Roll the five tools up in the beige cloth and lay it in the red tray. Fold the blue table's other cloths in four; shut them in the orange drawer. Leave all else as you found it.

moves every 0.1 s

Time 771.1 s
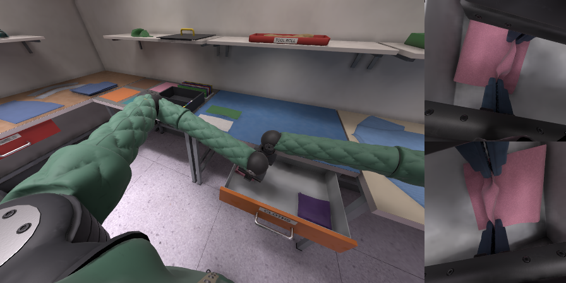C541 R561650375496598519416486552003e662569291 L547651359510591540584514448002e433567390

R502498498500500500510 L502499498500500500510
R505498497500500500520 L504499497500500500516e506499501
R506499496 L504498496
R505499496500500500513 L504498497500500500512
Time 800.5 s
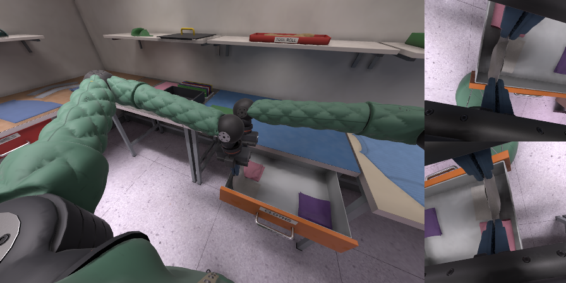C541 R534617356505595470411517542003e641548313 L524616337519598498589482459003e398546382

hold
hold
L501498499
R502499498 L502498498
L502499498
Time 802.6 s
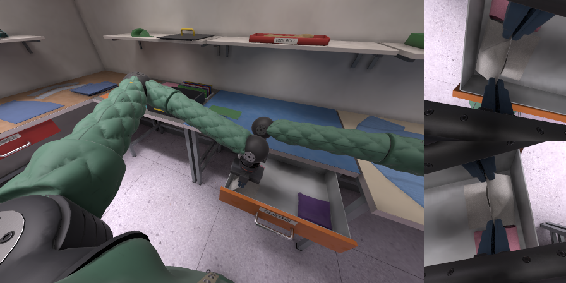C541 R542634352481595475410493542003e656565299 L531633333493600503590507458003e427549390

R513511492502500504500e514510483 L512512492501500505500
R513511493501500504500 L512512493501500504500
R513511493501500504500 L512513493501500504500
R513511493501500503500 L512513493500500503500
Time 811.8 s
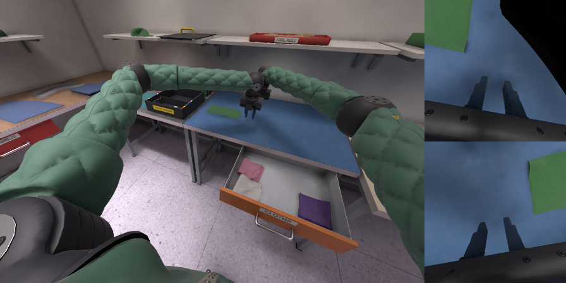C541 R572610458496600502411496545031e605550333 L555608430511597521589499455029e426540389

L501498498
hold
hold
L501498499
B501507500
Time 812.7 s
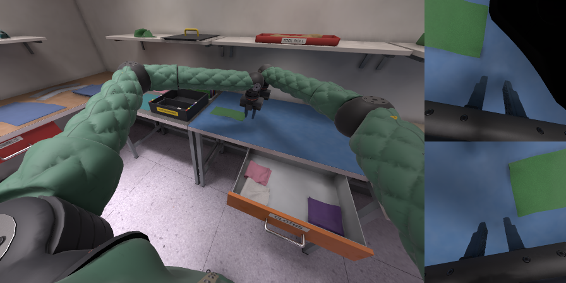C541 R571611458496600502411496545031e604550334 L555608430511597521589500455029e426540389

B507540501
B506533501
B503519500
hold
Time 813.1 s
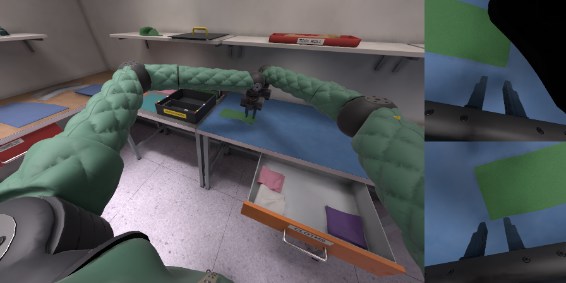C541 R572611457497600502411496545031e608549331 L556608429512597521589499455029e428540387

hold
hold
hold
hold
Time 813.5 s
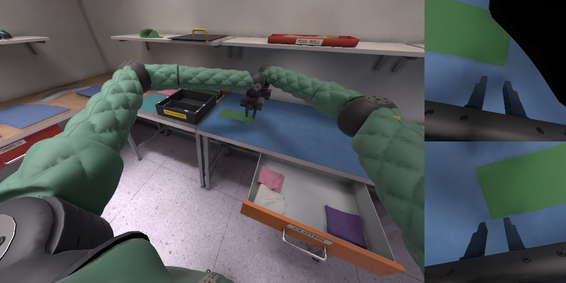C541 R572610458496600502411496545031e605550333 L555607430511597522589500455029e426540389

hold
hold
hold
hold
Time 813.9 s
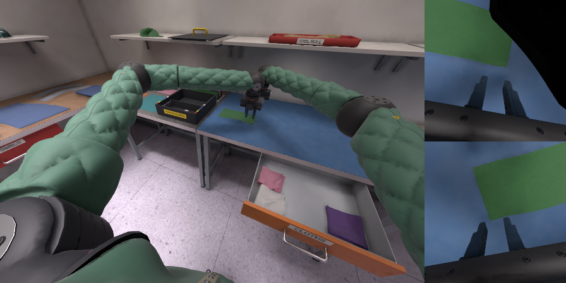C541 R572610458496600502411496545031e605550333 L555608429511597521589499455029e426540388

hold
R499502498
R499507498
R500511498
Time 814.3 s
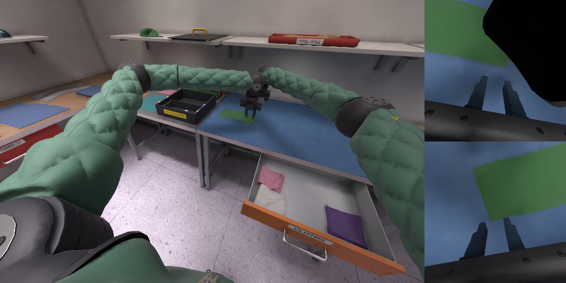C541 R571612458496600502411496545031e605551333 L555608430511597521589499455029e426540389

R500513498500499500500
R500513499
R499512499
R499509498
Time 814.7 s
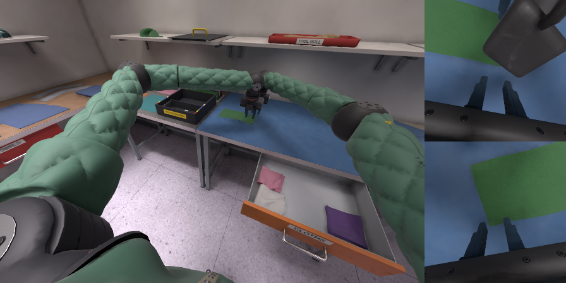C541 R571618458496600502410496544031e604554333 L555608430511597521589499455029e426540389

R499506498
hold
hold
hold
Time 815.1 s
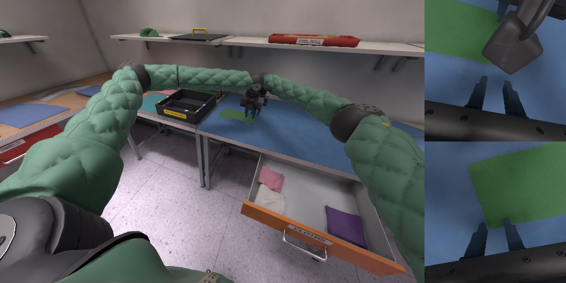C541 R571620458496600502410496544031e604556333 L555608430511597521589499455029e426540389

hold
R501502498
R502505498
R502507498
R501506498
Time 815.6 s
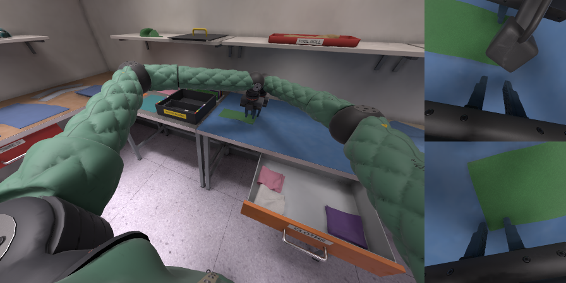C541 R571622458496600502410496544031e604557333 L555608430511597521589499455029e426540389

R500505498
R500502498
R500501498
hold
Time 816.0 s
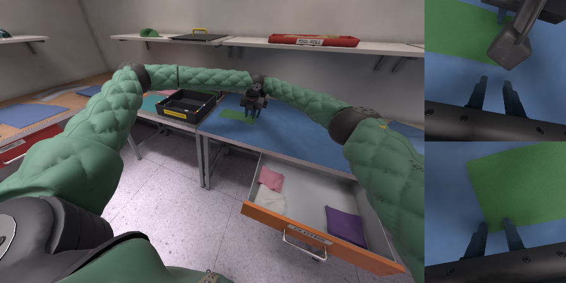C541 R571624458496600502410496544031e604558333 L555608430511597521589499455029e426540389

hold
R500501499500499500496
R499501499
R498501499
R498501499500500500496
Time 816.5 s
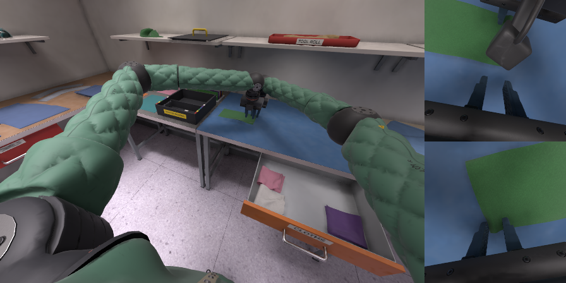C541 R571624459496600502410496543026e603558334 L555608430511597521589499455029e427540389

R497501499
R498501499500500500496
hold
hold
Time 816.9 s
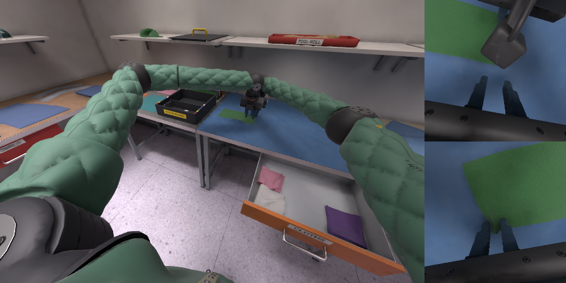C541 R570624459496600502410496544020e602558334 L555608430511597521589499455029e426540389

R499501498
hold
R499501498500500500504
R500500497500500499500
R501497497499500499512
R501494497
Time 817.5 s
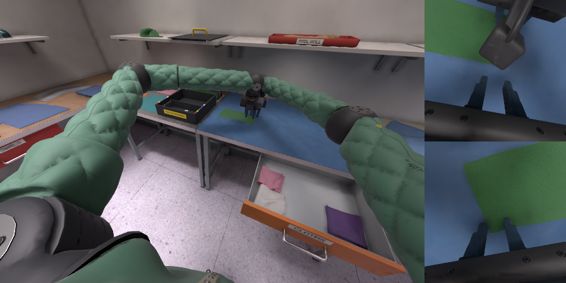C541 R570623459497600501410497544032e602558334 L555608430511597521589499455029e426540389

R500491498500500500506
R500491498e485500504
R499493498
hold
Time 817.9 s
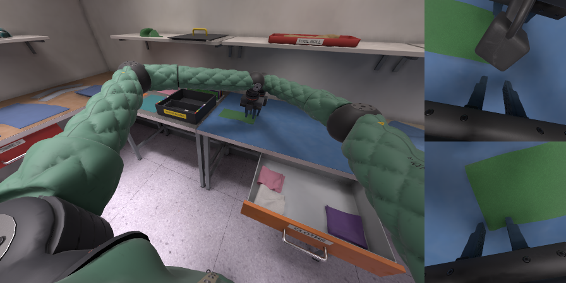C541 R570621459497600501410497544038e602555334 L555608430511597521589499455029e426540389

hold
hold
R500501499
R500504499
R500506498
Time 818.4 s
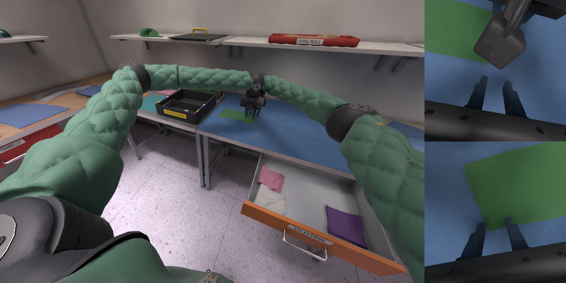C541 R570622459497600501410497544038e601556334 L555608430511597521589499455029e426540389

R500505498
R500503498
R500501498
R500502498
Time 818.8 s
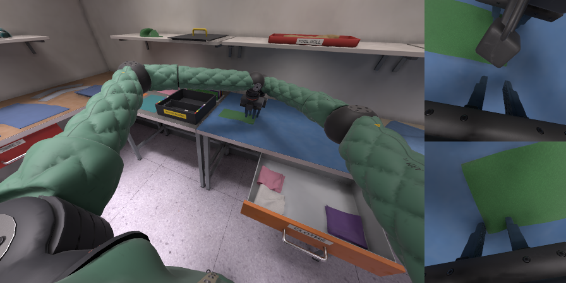C541 R570624459497600501410497544038e601557334 L555608430511597521589499455029e426540389

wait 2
R499502498500500500496
R499502499
R498501499500500499496
R498502499500500499496
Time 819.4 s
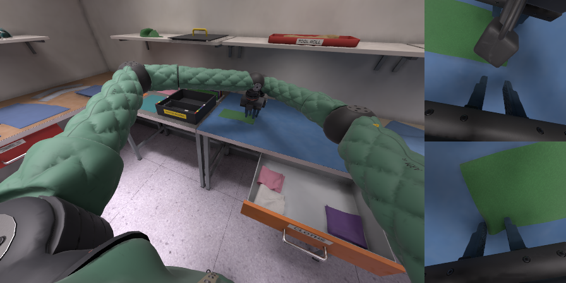C541 R570624460497600502410497544033e600557335 L555608430511597521589499455029e427540389

R497502499
R498502499500500500496
hold
hold
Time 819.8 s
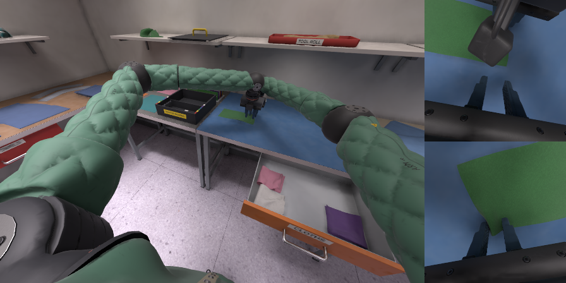C541 R569624460497600502410497544025e600557335 L555608430511597521589499455029e427540389

R499502498499500500496
R498502498
R498502498500500499496
R498502499
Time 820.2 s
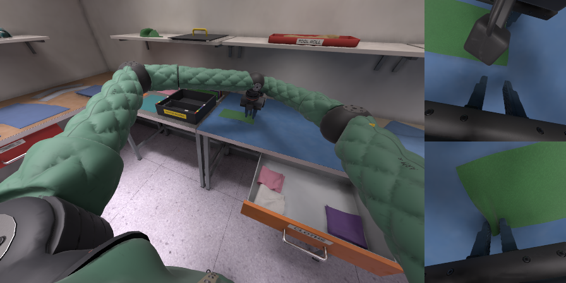C541 R568624460498600501410497544017e598557335 L555608430511597521589499455029e427540389

R498502498500500500496
R498502498
R499502498500500500497
R498502499
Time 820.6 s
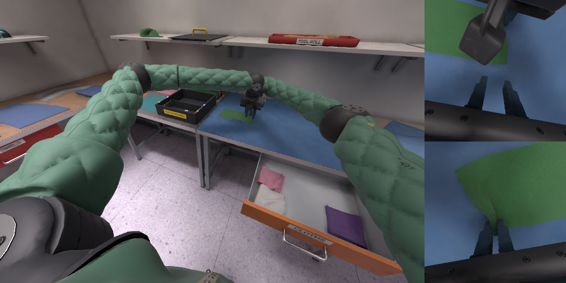C541 R568624461498600502410497544011e598557336 L555608430511597521589499455029e427540389

R497502499500500500497
hold
R497502499
R497502499
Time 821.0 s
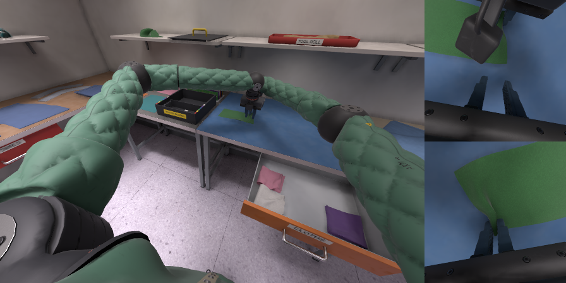C541 R567624461498600501410497544010e596558336 L555608430511597521589499455029e426540389

R497502498
hold
hold
R500500497500500500507
R501498496500500500516
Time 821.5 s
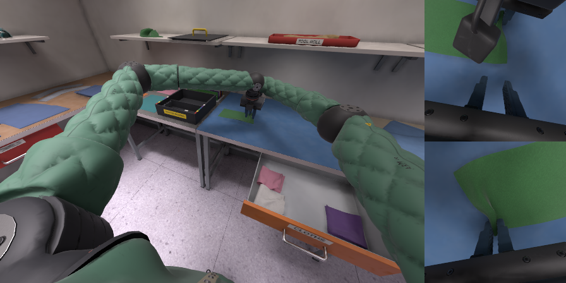C541 R567623461498600501410498544010e596557336 L555608430511597521589499455029e426540389

R502495496
R503490496500500501513
R503487496
R502488497
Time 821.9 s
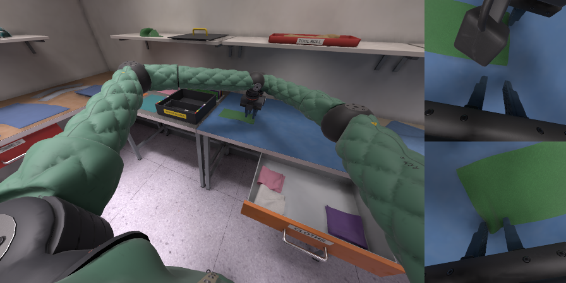C541 R568621460497600501410497544029e599556335 L555608429511597521589499455029e426540388

hold
hold
R500498497
hold
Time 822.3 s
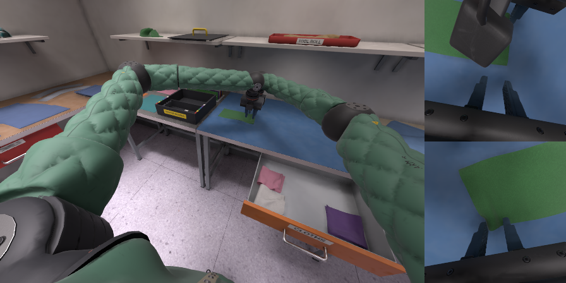C541 R568620460497600501410497544029e599556335 L555608430511597521589499455029e426540388

hold
R500498498
hold
R501498498500500500496
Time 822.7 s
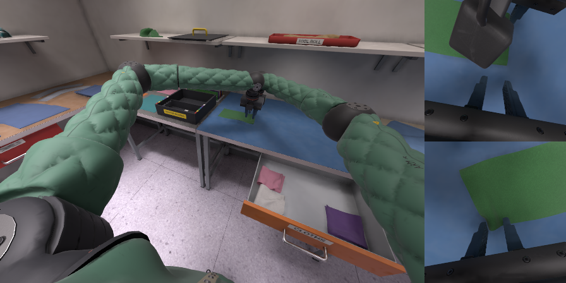C541 R568619460497600501410497544029e599555335 L555608430511597521589499455029e426540389

R504498496
R505498495
R505500496500500500497
R502504497
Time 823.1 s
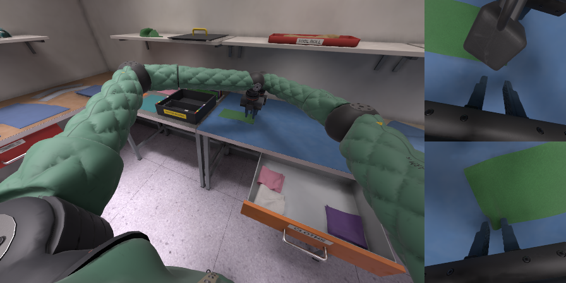C541 R569620459497600501410497544022e601556334 L555608430511597521589499455029e426540389

R501508498e481508506
R500509498
R500506498
R500504498
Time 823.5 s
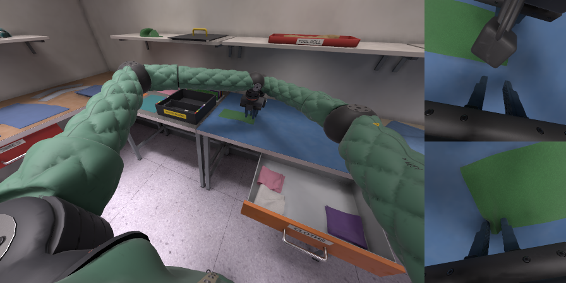C541 R569624459498600501410497544022e600557334 L555608430511597521589499455029e426540389

R501501498
hold
hold
R500501498500500500496
hold
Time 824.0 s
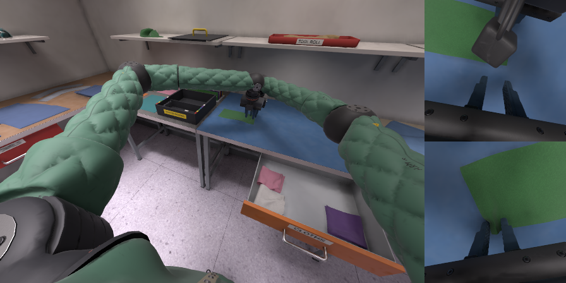C541 R569624459497600501410497544021e600557335 L555608430511597521589499455029e427540389

R499501499500500500496
R499501499500500500496
R499501498500500499496
R500501498500500499496
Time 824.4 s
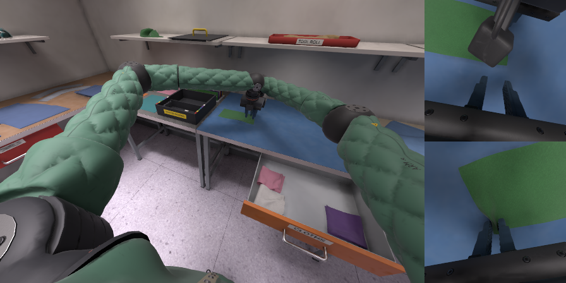C541 R569624460498600501410497544011e600557335 L555608430511597521589499455029e427540389

R500501498500500500496
R500501498500500500497
hold
R500501498500500500497
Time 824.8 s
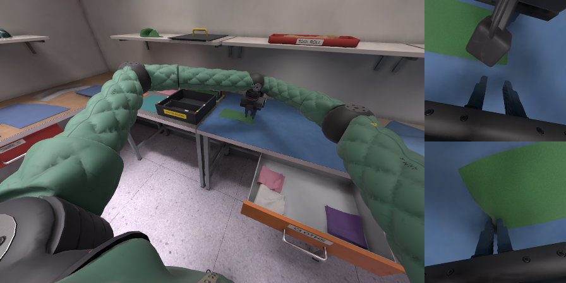C541 R569624460498600502410497544005e599557335 L555608430511597521589499455029e427540389

hold
hold
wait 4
R499500498500500502500 L502501500500500501500
R500498498500500504500 L503504502499500501500
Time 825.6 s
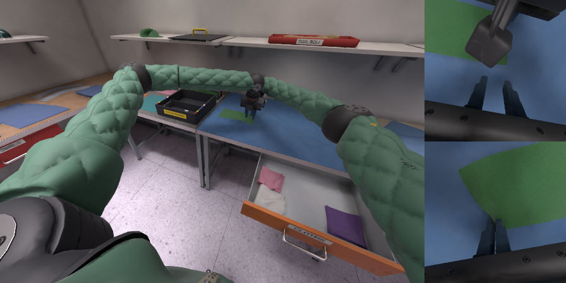C541 R569624460496600501410496544005e599557335 L556609430511597521589500455029e427540389

R500497497500499507500 L505507504498499502500
R501495497501499508500 L506508505498499503500
R501494497501500510500 L507507504497499503500
R501494497502500511500 L507506504496499503500
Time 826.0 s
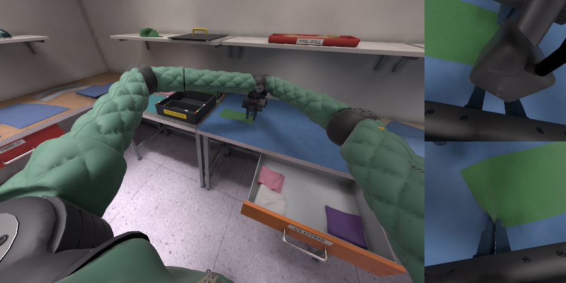C541 R569622459484599502411484543005e603559333 L558612432507598517590501456029e432542389

R500496498502499511500 L506505504496500503500
R500496498502499510500 L506506504496500503500
R501497498501499509500 L506505504495500503500
R501497498501499509500 L507504503495500503503
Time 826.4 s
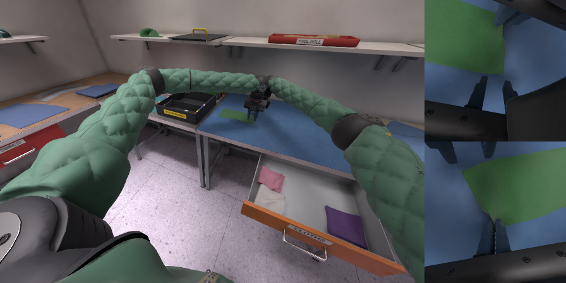C541 R569622459470595504414471541004e607562332 L560615435502599510590502456029e438544390

R500498498501500507500 L506503503496500502500
R500497497501500504500 L505502503497500502500
L503501502497500502500
R500498498 L502500501
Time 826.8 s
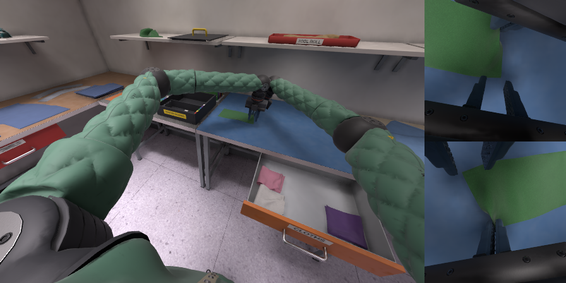C541 R568621459465594505415466541004e609564331 L562617436500600505590502456032e443546390

L501500500
hold
hold
hold
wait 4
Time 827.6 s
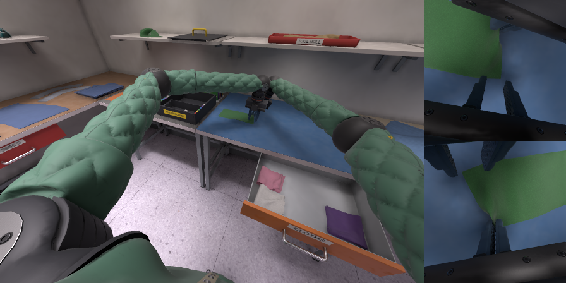C541 R568622459465594505415466541004e609564331 L562617436500600505590502456032e444546390

L500500501
L500502503
L500505503
R501498498500500501500 L500507502e512507501
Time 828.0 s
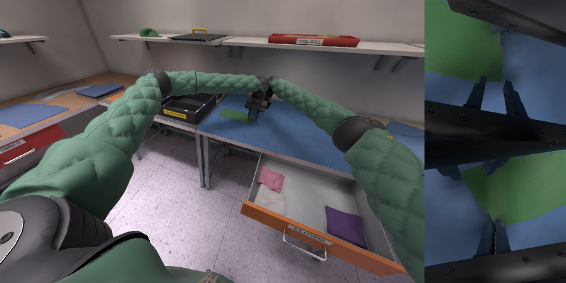C541 R568622459465594505415466541004e609564331 L562619438500600505590502456032e444547390

L500508500
L500507499
L500508498
L500506499
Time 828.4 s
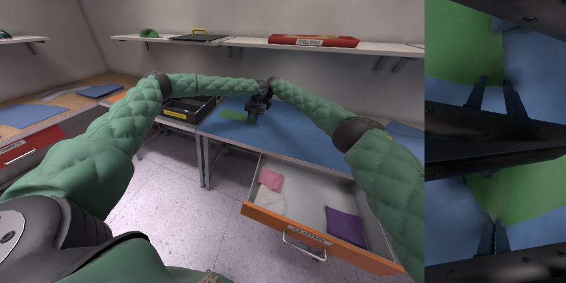C541 R569622459464593504415466541004e609565331 L562624438500600505590502456032e444549391

L500504499
L500502499
R500498498
L501502499
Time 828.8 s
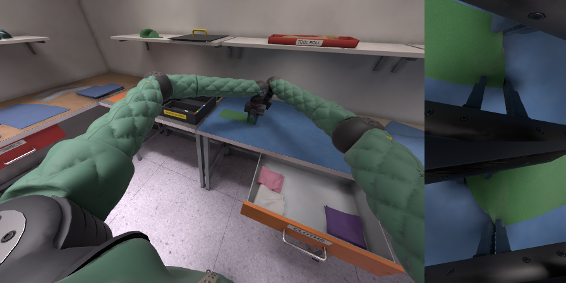C541 R569622460464593504415466541004e609565331 L562624438500600505590503456032e445549391

hold
hold
L500502499500500500494
L499502499500500500490
L498502500
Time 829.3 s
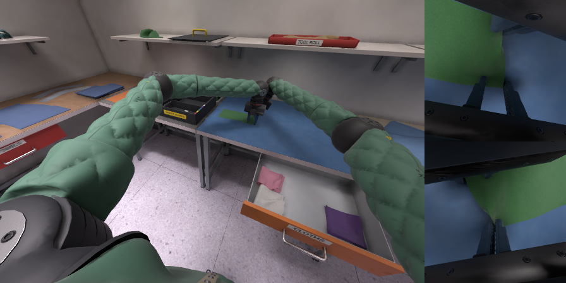C541 R569622460464593504416466541004e609565331 L562624438499600505590503456025e445549391

L498502500500500500491
L498502500
L498502499500500500496
L498502499
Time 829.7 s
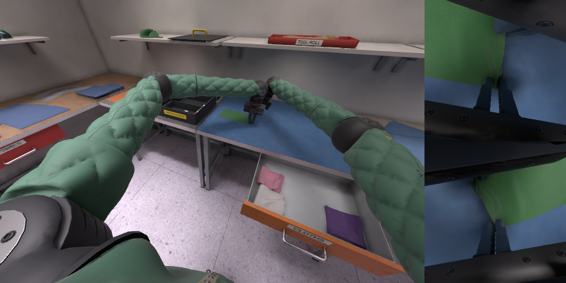C541 R569622460464593504415466541004e609565331 L561624439499600505590503456013e444549391

L498502499500500500496
L497502500
L497502500500500500497
hold
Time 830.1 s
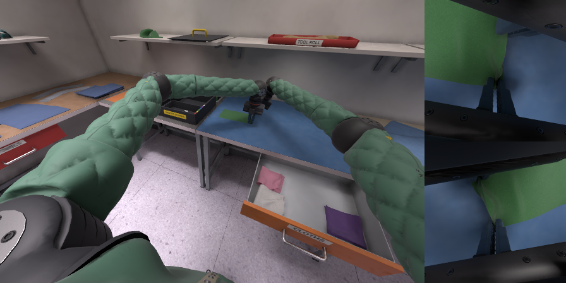C541 R568622460464593504415466541004e609565331 L560624439500600505590502456008e443550391

L497503499
L497503500
L497502500
L497502500
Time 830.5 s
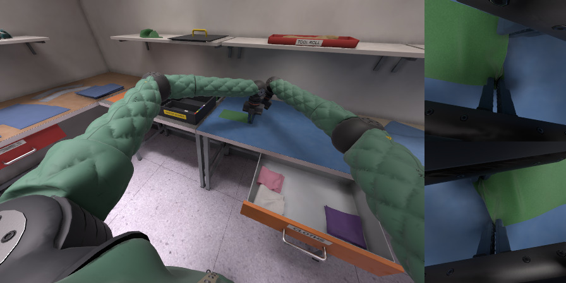C541 R568622460464593504415466541004e609565331 L560624439500600505590502456007e443550391

hold
hold
hold
R500495498500500499500 L497499499501499502500
R499492498498500497500 L496494499503500504500
